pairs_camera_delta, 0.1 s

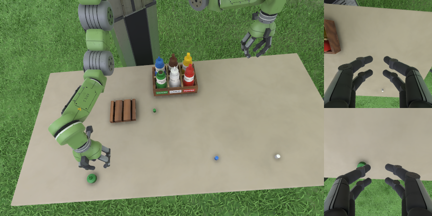R -250 216 718, 9 62 78, 99 -16 1, 33, tips 18 -24 147, 18 24 147, -18 24 147, -18 -24 146. L 404 -251 808, 6 57 82, 99 -11 0, 24, tips 19 20 146, 18 -20 147, -18 -20 146, -18 20 147. Base. Camera 1595, -5 -47 -88

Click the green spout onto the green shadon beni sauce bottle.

R: position x=-41 y=+34 z=+9 rotation rx=+0.9 ry=+0.4 rz=+2.4 grip=-1 thumb thumb_x=+0 thumb_y=+0 thumb_z=+0 index index_x=+0 index_y=+0 index_z=+0 middle middle_x=+0 middle_y=+0 middle_z=+0 ring ring_x=+0 ring_y=+0 ring_z=+0 | L: position x=+0 y=+0 z=+0 grip=+1 thumb thumb_x=+0 thumb_y=+0 thumb_z=+0 index index_x=+0 index_y=+0 index_z=+0 middle middle_x=+0 middle_y=+0 middle_z=+0 ring ring_x=+0 ring_y=+0 ring_z=+0 | base forward=+0 left=+0 turn_left=+0.0
